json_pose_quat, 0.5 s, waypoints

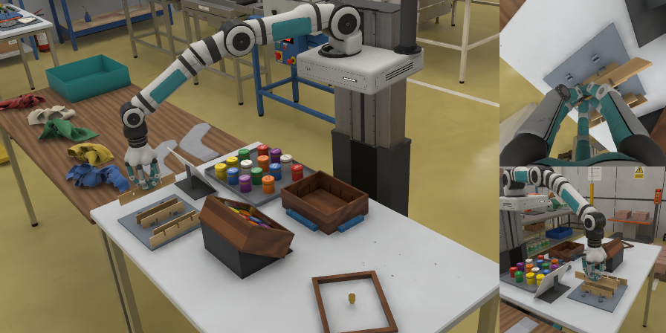R 730 -275 119, 0 0 -100, 8 100 0, 10, tips 0 -7 146, 11 -3 148, 8 14 146, -8 13 147, -11 -3 147. Base. Camera 1492 1251 1044, -55 -69 -48, -75 66 -10
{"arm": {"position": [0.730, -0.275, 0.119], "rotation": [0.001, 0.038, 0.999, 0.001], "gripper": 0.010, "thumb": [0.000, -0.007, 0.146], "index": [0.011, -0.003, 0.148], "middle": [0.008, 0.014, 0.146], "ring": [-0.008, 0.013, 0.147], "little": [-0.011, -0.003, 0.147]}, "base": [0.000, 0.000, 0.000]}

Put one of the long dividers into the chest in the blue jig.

{"arm": {"gripper": 0.000, "thumb": [0.000, -0.004, 0.144], "index": [0.006, 0.000, 0.144], "middle": [0.007, 0.010, 0.144], "ring": [-0.007, 0.009, 0.145], "little": [-0.006, 0.000, 0.144]}, "base": [-0.007, -0.004, 0.000]}
